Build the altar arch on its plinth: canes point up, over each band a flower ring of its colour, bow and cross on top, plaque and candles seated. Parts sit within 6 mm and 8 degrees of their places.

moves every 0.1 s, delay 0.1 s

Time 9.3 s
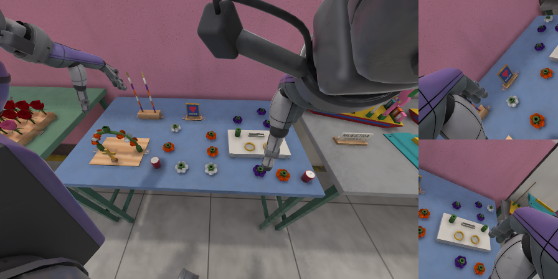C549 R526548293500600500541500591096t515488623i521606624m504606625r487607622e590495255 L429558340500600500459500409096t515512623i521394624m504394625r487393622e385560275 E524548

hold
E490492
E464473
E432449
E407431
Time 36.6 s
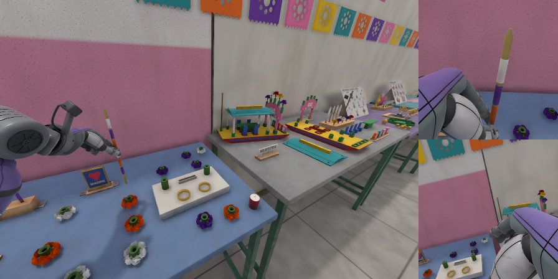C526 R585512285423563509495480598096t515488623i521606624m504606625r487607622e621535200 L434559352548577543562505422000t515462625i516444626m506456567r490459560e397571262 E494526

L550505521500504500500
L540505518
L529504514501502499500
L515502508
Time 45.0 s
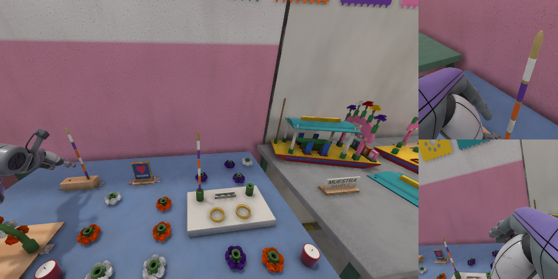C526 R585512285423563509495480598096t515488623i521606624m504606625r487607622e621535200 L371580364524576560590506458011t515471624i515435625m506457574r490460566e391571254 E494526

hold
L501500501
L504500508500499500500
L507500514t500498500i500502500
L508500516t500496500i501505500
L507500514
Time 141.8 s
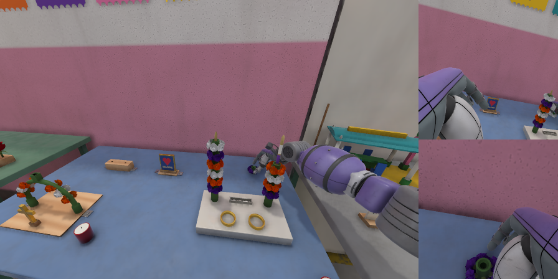C526 R552608394452587514523497597034t515513624i515580625m507543574r490540566e586559290 L402524267574563524514521403042t515492624i515414625m507456574r490459566e388536170 E494526

Rt500503500i500495500
Rt500503500i500495500
Rt500504500i500495500
Rt501500500i500499500
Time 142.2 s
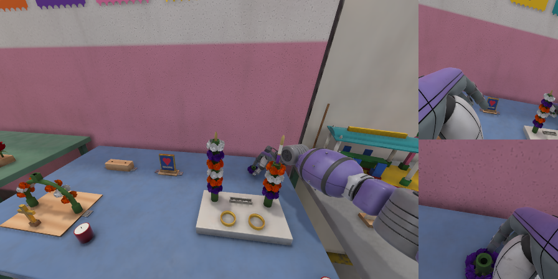C526 R552609394452587514523497597030t515515624i515576625m507543574r490540566e586560290 L402524267574562524514521403042t515492624i515414625m507456574r490459566e388536170 E494526

Rt501505500i501495500m500500499r500500499
Rt501507499i501493499m500500497r500500497
Rt500508499i501492499
R500497500t500508499m500500497r500500497
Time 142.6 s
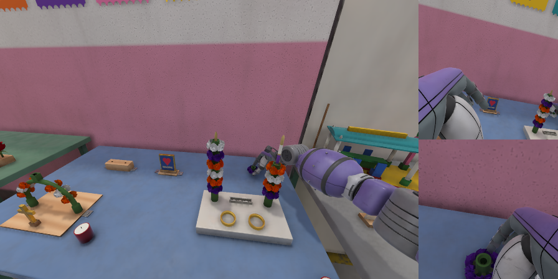C526 R552609394452587514523497597028t515516624i515574625m507543571r490540564e586560290 L402524267574562524514521403042t515492624i515414625m507456574r490459566e388536170 E494526

R500485499m500500497r500500497
R500471496500499500500i500493499m500500497
R500459490500498500500m500500497r500500497
R499454484500497500500
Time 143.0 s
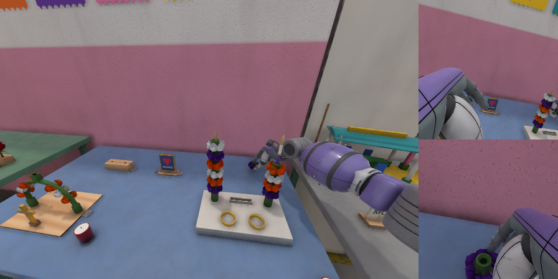C526 R552597392452587513522497598026t515517624i515574625m507543568r490540560e590555289 L402524267574562524514521403042t515492624i515414625m507456574r490459566e388536170 E494526

R499451481500497500500m500500497r500501498
R499449480500496501500
R499450479499496501500
R499450477499496500500t500508500i501493499m500501499r500501499
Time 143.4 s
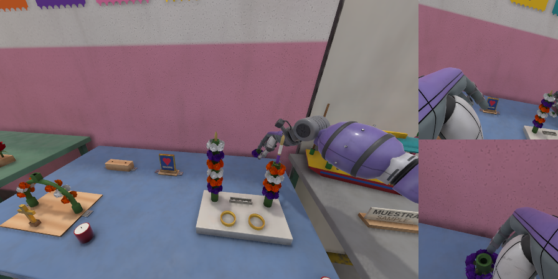C526 R551576383451587511517497599026t515518624i515573625m507543565r490541558e599547284 L402524267574562524514521403042t515492624i515414625m507456574r490459566e388536170 E494526

R499452476499496500500e514480488
R499453475500496500500e512480490
R499454473500495500500e512482488
R499456470499495500500
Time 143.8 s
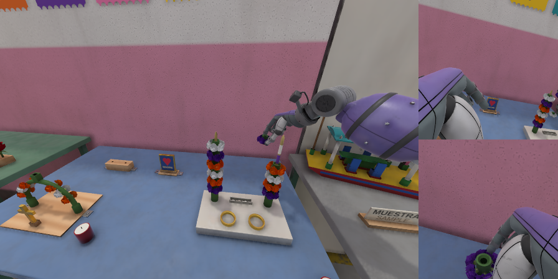C526 R551555372451587508511497599025t515519625i515573625m507544564r490542558e604539279 L402524267574562524514521403042t515492624i515414625m507456574r490459566e388536170 E494526

R499457467499496500500
R498461464500496501500
R498468460500495501500
R498474456499495500500
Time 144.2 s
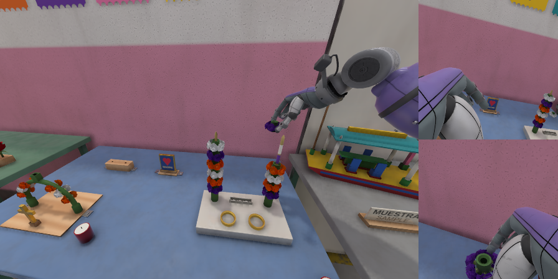C526 R550538355450587505505496600024t515519625i515573625m507544564r490542558e610534272 L402524267574562524514521403042t515492624i515414625m507456574r490459566e388536170 E494526

R498485462499496500500
R499494471
R500499484
hold
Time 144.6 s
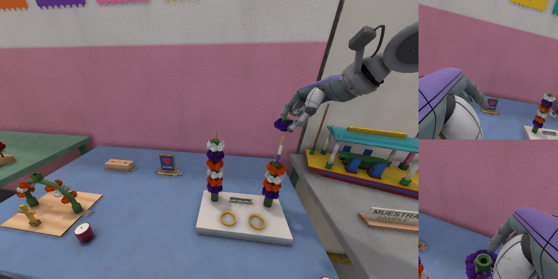C526 R550534342450587503502497600024t515519625i515573625m507544564r490542558e614533266 L402524267574562524514521403042t515492624i515414625m507456574r490459566e388536170 E494526

hold
R499500501500499500500
hold
R500500500
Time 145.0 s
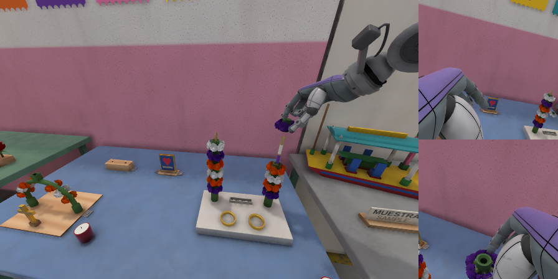C526 R549534342450587503501497600024t515520625i515573625m507544564r490542558e614533266 L402524267574562524514521403042t515492624i515414625m507456574r490459566e388536170 E494526

R500502500
R500508498
R499516496
R500524497
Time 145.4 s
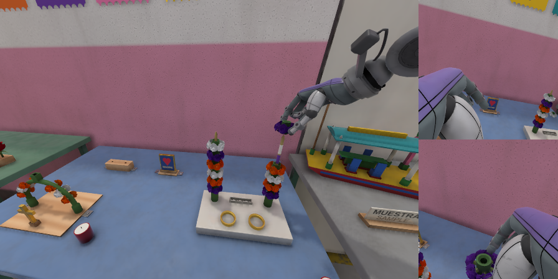C526 R549538341450587503501497600024t515520625i515573625m507544564r490542558e615534264 L402524267574562524514521403042t515492624i515414625m507456574r490459566e388536170 E494526

R500530500
R500535501
R500538501t500504499i500495499
R501533500t500501500i500498500
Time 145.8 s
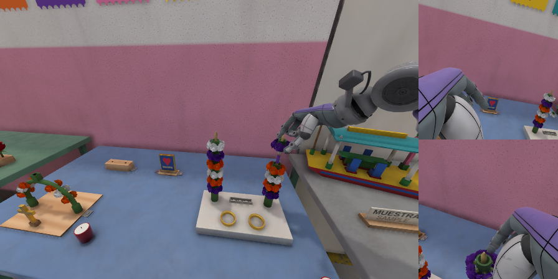C526 R549553342450587503501497600024t515520625i515572625m507544564r490542558e618538260 L402524267574562524514521403042t515492624i515414625m507456574r490459566e388536170 E494526

R501524500t500499500i500501500
R500513500t500499500i500502500
Rt500498500i500502500
Rt500498500i500502500
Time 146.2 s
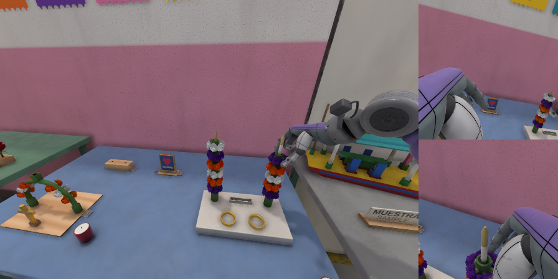C526 R549559342450587503501497600027t514518625i515575625m507544564r490542558e618540258 L402524267574562524514521403042t515492624i515414625m507456574r490459566e388536170 E494526

Rt500495500i500505500m500500502r500500501
R500500500t500491500i500510500m500499505r500499504
Ri500509500m500500506r500499505
Ri500506500m500500506r500499505
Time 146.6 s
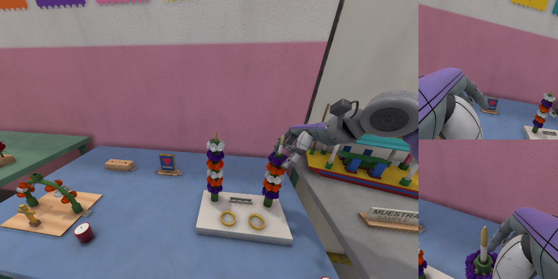C526 R549559342450587503501497600039t514510625i515583625m507544569r490541561e618540258 L402524267574562524514521403042t515492624i515414625m507456574r490459566e388536170 E494526

Rm500500505r500499504
R501500500t501499500r500499503
R510498500
R524495501i500499500r500500501
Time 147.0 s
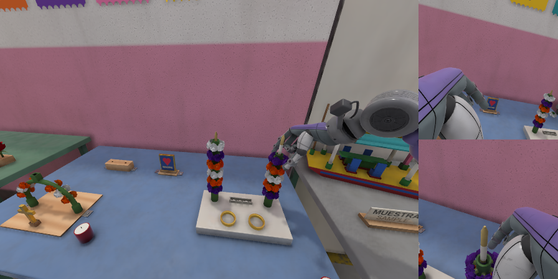C526 R551559342450587503501497600042t515508625i515585625m507544574r490540565e619540257 L402524267574562524514521403042t515492624i515414625m507456574r490459566e388536170 E494526

R533499507500504500500t500502500i500498500
R535508516500508500500t500499500i500499500
R527518526500513500500t500501500i500499500e499501503
R516527532500516500500t500505500i501494500m500500499r500500499e495502512
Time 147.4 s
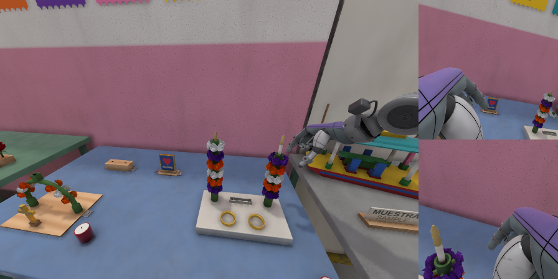C526 R565562349451587508512497599041t515508625i515584625m507544574r490540566e620540255 L402524267574562524514521403042t515492624i515414625m507456574r490459566e388536170 E494526

R510531535500518499500t500502500i500501500m500500501r500500501
R509532536500519500500i500502500
R508533537500519500500r500500501
R508533537501519500500i500501500
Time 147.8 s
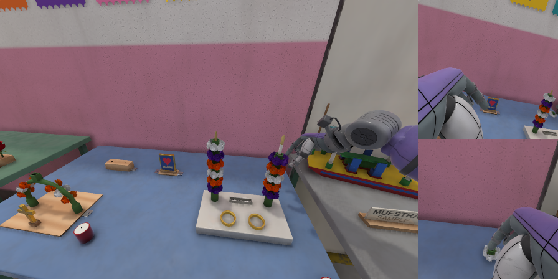C526 R570576365455587520538498592039t515510625i515584625m507544575r490540566e615543264 L402524267574563524514521403042t515492624i515414625m507456574r490459566e388536170 E494526

R508532537501519500500
R508533537500519499500
R508532536500518499500
R508532537501519500500
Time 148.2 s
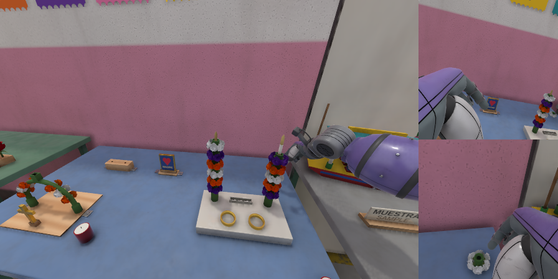C526 R574590381462587532562498579039t515510625i515584625m507544575r490540566e606549276 L402524267574563524514521403042t515492624i515414625m507456574r490459566e388536170 E494526

R506528532501516500500
R504523525501513499500
R502512514501508499500
R500504506
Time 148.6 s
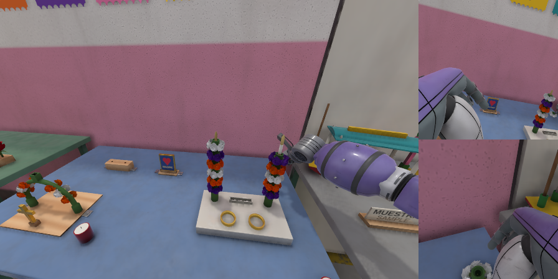C526 R577599391469587539575498566039t515510625i515584625m507544575r490540566e597554284 L402524267574563524514521403042t515492624i515414625m507456574r490459566e388536170 E494526

hold
R500500500
hold
R499507501
R497516502500501501500i500499500
